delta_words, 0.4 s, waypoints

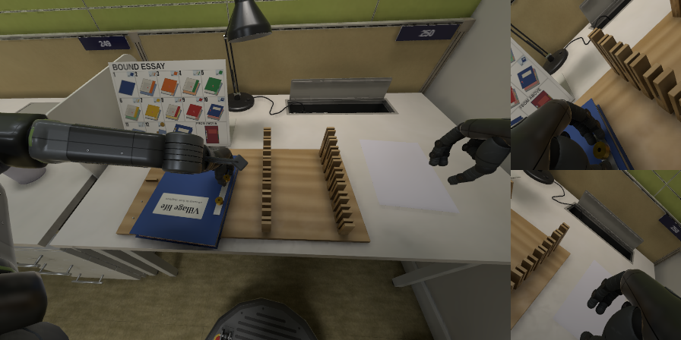R 357 283 230, 0 100 0, 5 0 100, 30, tips 15 25 124, 24 69 125, 7 69 126, -10 40 66, -21 39 59. L -106 434 343, 0 100 0, -20 0 -98, 27, tips 15 -25 125, 24 -68 125, 7 -68 125, -10 -40 66, -21 -39 60. Base. Head 13 40. Camera 498, -3 76 65, 100 4 0

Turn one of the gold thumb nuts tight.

R right 1 down 1 open 1t500500500i500500500m500499500r500500500l500500500 L right 1 away 1 ccw 49 close 1t500499500i500500500m499501499r500500499l500500500 B500500500 E500500
